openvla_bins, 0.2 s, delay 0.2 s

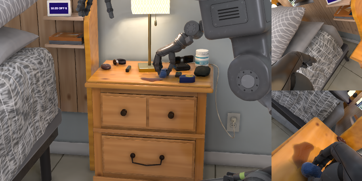R 116 -81 1952, -12 94 32, -99 -14 3, 18, tips 15 26 125, 22 60 126, 4 59 126, -13 53 122, -27 54 109. L -136 -277 1637, 1 95 31, 84 16 -51, 96, tips 15 12 123, 21 -106 124, 4 -106 125, -13 -107 122, -28 -104 102. Camera 549, 0 -95 -31

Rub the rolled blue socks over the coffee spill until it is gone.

99 128 129 128 128 128 8 128 128 128 128 128 128 128 128 128 128 128 128 128 128 128 128 128 128 128 128 128 255 128 128 128 128 128 128 128 128 128 128 128 128 128 128 128
